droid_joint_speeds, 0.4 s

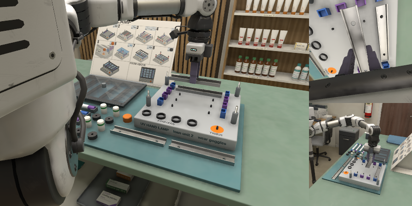R joints -36 105 91 85 74 91 42, 803 -72 133, -1 0 -100, 100 -1 -1, 27. Torso joints 620. Base. Camera 145 -184 394, 82 32 -48, 36 -93 1

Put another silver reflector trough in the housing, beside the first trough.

[0.11, -0.15, 0.14, -0.11, 0.13, -0.13, 0.03, 0.99, 0.000, 0.000, 0.000, 0.000]
